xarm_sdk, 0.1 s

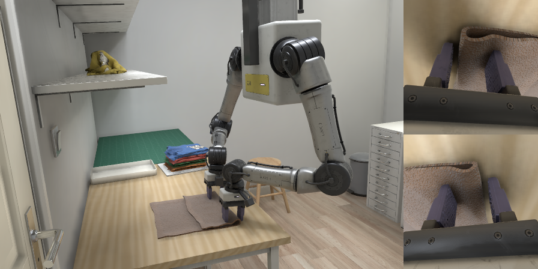R 237 -114 16, 10 0 -100, -100 2 -10, 46. L 241 101 17, 10 0 -100, 100 -1 10, 46. Base. Camera 608 1152 576, -24 -95 -22, -96 26 -6
right.set_servo_cartesian([237.0, -114.0, 16.0, -174.5, -0.1, -90.9])
right.set_gripper_position(412)
left.set_servo_cartesian([240.6, 100.7, 17.1, 174.4, 0.0, 89.3])
left.set_gripper_position(418)
base.move(0.0, 0.0, 0.0)

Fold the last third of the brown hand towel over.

right.set_servo_cartesian([234.6, -113.5, 14.1, -174.7, -0.2, -91.0])
right.set_gripper_position(367)
left.set_servo_cartesian([238.2, 101.1, 16.2, 174.7, 0.0, 89.3])
left.set_gripper_position(372)
